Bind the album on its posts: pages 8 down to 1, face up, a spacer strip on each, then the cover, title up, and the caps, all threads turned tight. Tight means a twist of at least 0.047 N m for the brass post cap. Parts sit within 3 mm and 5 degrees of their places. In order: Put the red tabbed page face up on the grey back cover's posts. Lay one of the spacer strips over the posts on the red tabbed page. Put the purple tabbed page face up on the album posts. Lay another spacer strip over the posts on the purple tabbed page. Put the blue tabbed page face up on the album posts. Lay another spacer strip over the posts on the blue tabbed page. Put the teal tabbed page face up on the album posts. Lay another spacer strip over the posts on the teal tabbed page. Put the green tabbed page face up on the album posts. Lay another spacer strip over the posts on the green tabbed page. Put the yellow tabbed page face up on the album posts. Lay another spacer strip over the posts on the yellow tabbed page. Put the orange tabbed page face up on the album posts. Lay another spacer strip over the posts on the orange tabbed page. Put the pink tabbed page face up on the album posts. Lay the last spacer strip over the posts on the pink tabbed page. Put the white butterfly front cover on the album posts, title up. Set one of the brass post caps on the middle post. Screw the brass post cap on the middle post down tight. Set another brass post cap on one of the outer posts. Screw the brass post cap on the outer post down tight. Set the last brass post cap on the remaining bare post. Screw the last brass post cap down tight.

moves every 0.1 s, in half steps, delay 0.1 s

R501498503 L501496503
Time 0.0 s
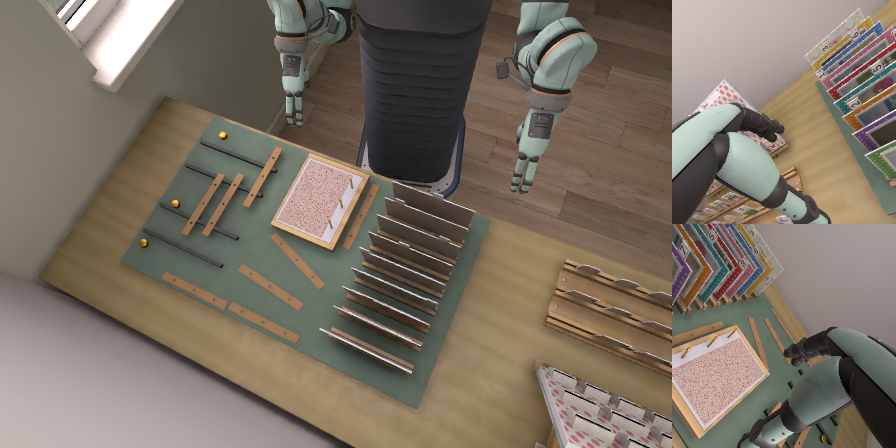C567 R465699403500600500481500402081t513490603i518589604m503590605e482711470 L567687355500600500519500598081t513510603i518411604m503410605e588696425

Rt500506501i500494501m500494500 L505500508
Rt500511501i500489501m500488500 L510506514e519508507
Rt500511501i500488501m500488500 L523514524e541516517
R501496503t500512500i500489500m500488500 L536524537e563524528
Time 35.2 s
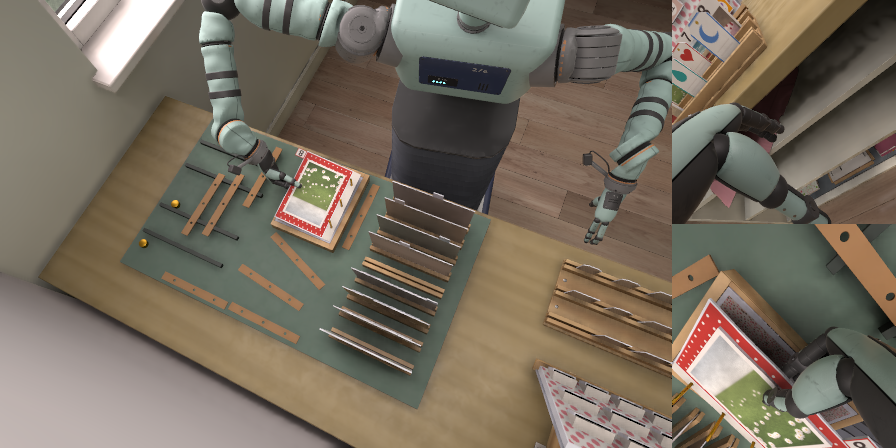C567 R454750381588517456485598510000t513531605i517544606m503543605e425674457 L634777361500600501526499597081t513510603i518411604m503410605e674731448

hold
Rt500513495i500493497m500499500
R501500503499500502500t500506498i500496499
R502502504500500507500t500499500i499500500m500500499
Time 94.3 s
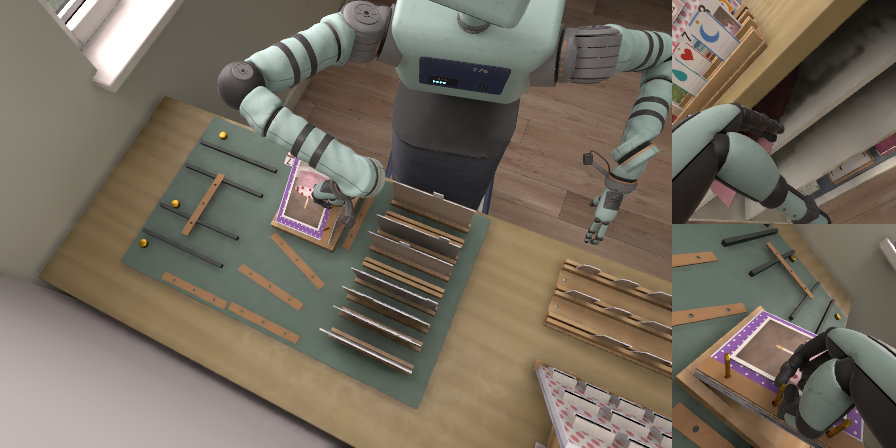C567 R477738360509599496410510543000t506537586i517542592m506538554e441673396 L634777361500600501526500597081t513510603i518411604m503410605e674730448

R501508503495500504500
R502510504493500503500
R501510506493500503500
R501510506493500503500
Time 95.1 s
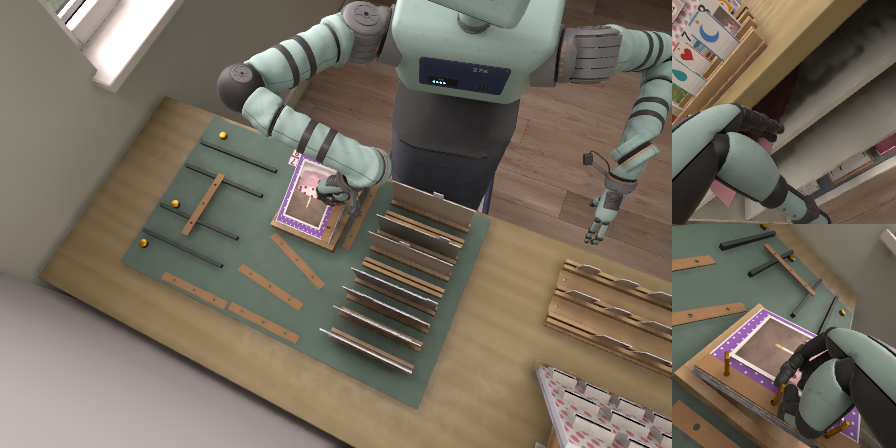C567 R479741362505599486410510542000t506537587i517542592m506538554e440674396 L634777361500600501526500597081t513510603i518411604m503410605e674730449

R503510507491500504500
R501510506491500504500
R501510506493500503500
R500508504496500502500
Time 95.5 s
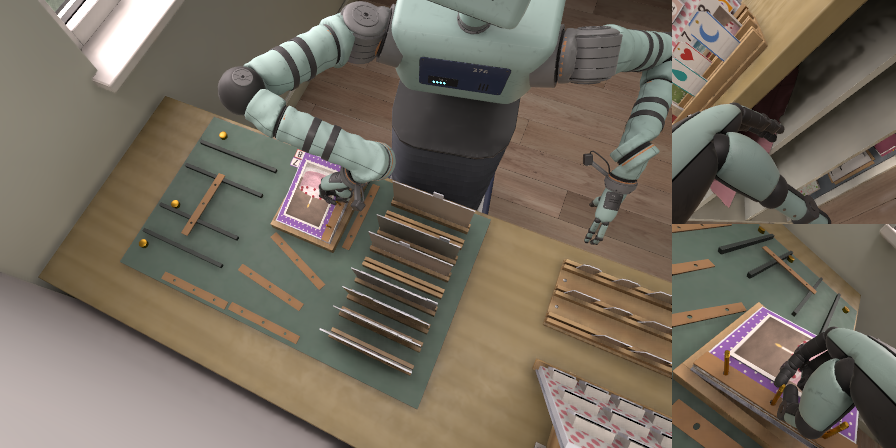C567 R479742364502598479409510541000t506536587i517542592m506538554e440676396 L634777361500600501526500597081t513510603i518411604m503410605e674730449

R499504502
hold
hold
R499502502497500501500
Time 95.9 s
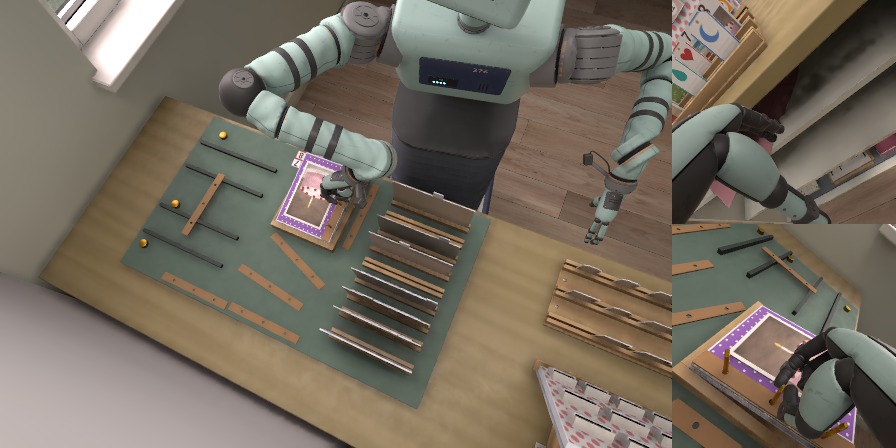C567 R480743365501598478409510541000t506536587i517542592m506538554e440676395 L634777361500600501526500597081t513510603i518411604m503410605e674730449

R499504502
R499506502497500501500
R498506503496500502500
R500508504496500502500
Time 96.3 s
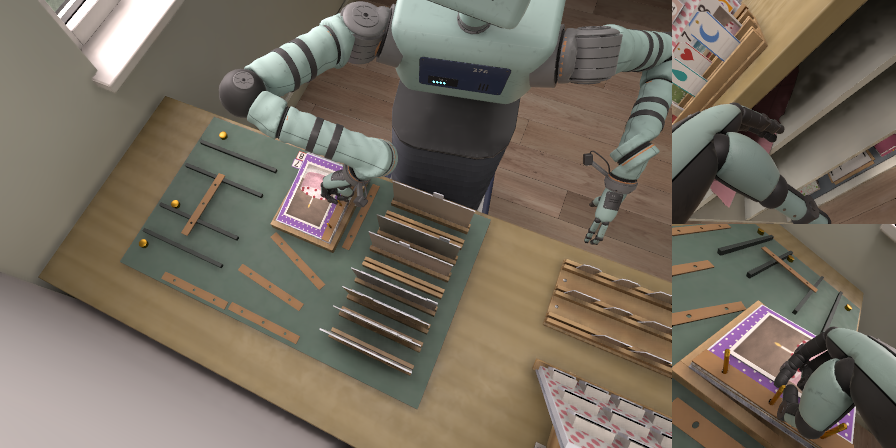C567 R480744365500597476409510540000t506536587i517541592m506538554e440676395 L634777361500600501526500597081t513510603i518411604m503410605e674730449

R500510504494500501500
R498510506494500501500
R498510506494500501500
R500510504495500504500e504498493
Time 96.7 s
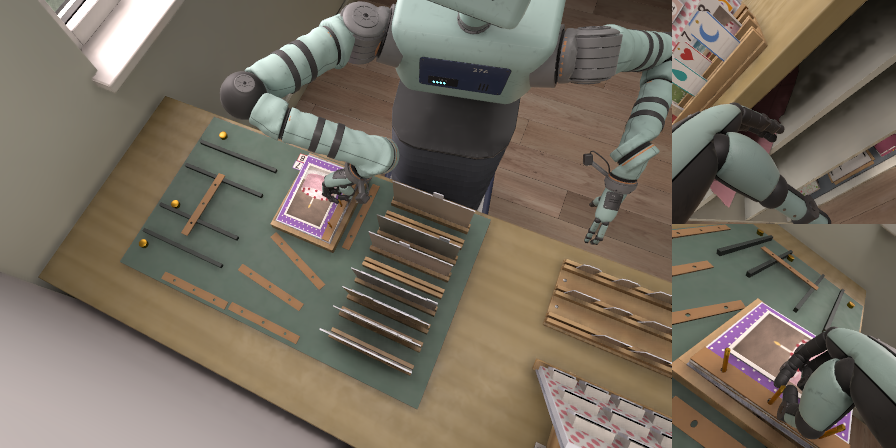C567 R480746366499596472409510540000t506536587i517541592m506538554e440678395 L634777361500600501526499597081t513510603i518411604m503410605e674730449

R498510506495500504500e507494493
R498508503e502500497
R498508503497502501500e499504497
R498506503494502501500
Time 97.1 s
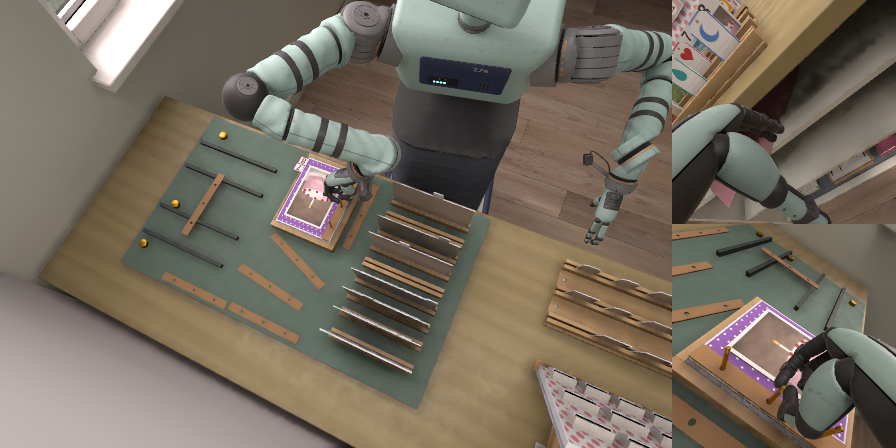C567 R480748367497595469409509540000t506536587i517541592m506538554e441677393 L634777361500600501526500597081t513510603i518411604m503410605e674730449

R496504502
R496506502
R498506503500500500500
hold
hold
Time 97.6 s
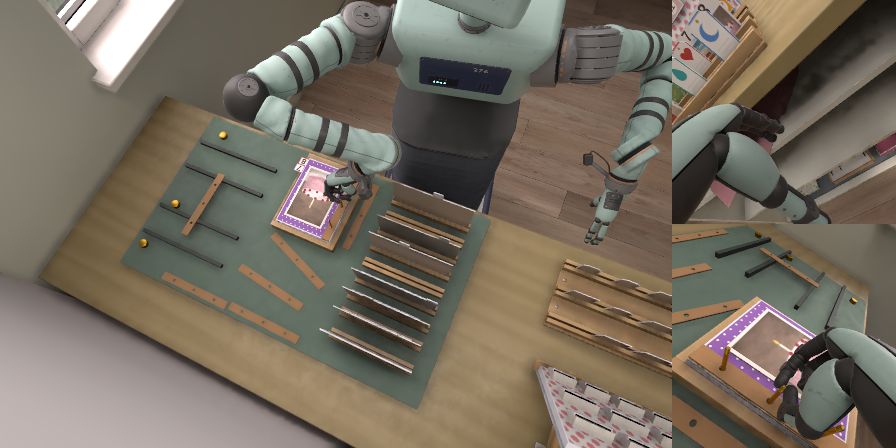C567 R480748367496594467409510540000t506536587i517541591m506538554e442678393 L634777361500600501526499597081t513510603i518411604m503410605e674730449

R498506503e505498496
hold
hold
hold
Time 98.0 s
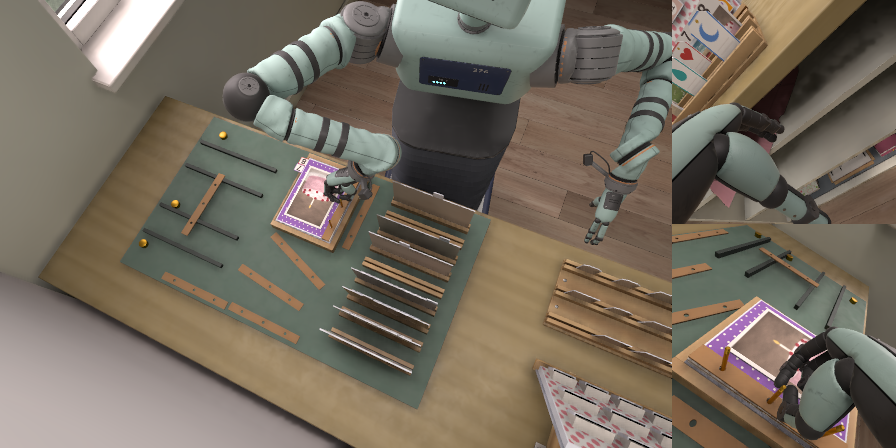C567 R480748367496594467409510540000t506536587i517541591m506538554e442677393 L634777361500600501526499597081t513510603i518411604m503410605e674730449

R495504504
hold
R494502506499500502500
R491502506
R491502506500500500500
R491502506
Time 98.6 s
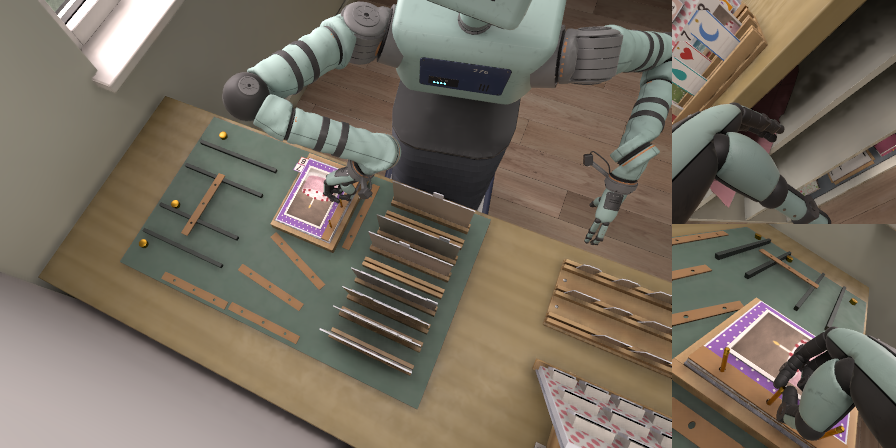C567 R480748368495594467409509540000t506535587i517540591m506538554e442676393 L635777361500600501526499597081t513510603i518411604m503410605e674730449

hold
hold
R494500501t507504500
hold
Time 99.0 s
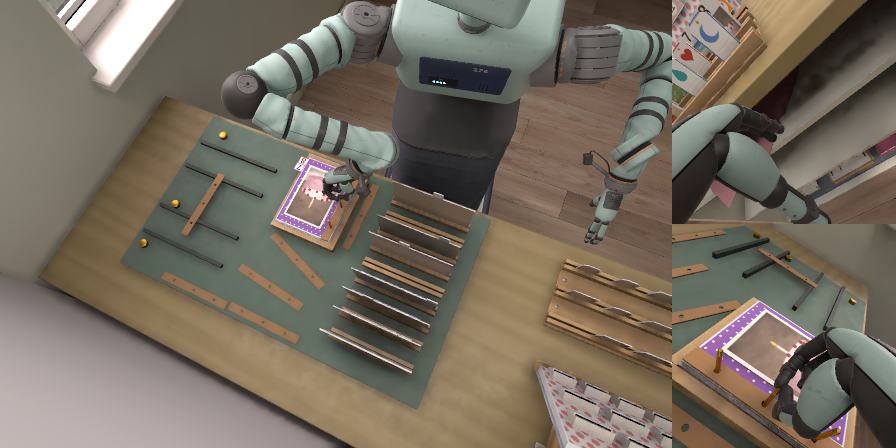C567 R479748369495594467409509540000t510534589i517539590m506538554e441676394 L634777361500600500526500597081t513510603i518411604m503410605e674730449

hold
hold
Rm500500501
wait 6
Ri500500499
Rt505503499
Ri500499499
hold
R497500501m500500499
R500500504
